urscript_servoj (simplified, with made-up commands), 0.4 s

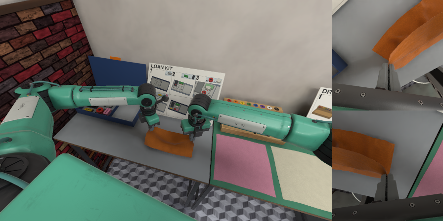R joints 79 10 -95 97 -102 85 -127, 500 65 101, 1 0 -100, 57 -82 1, 2. L joints 65 58 -80 121 73 -87 24, 473 265 103, 0 0 -100, -62 -79 0, 2. Torso joints 668. Base. Head 24 46. Camera 129 34 659, 63 28 -73, 40 -92 0
right: servoj([1.3799, 0.1817, -1.6586, 1.6938, -1.7857, 1.4758, -2.2222])
right: rq_move(251)
left: servoj([1.1416, 1.0184, -1.3915, 2.1095, 1.2825, -1.5237, 0.4152])
left: rq_move(251)
set_torso([0.668])
set_base([0.000, 0.000, 0.0000])
set_head([0.4130, 0.8105])

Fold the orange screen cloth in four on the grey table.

right: servoj([1.3411, 0.1517, -1.6860, 1.6267, -1.8190, 1.4397, -2.2338])
right: rq_move(255)
left: servoj([1.1212, 1.0176, -1.4364, 2.0519, 1.2479, -1.4600, 0.3647])
left: rq_move(255)
set_base([0.000, 0.000, -0.0003])
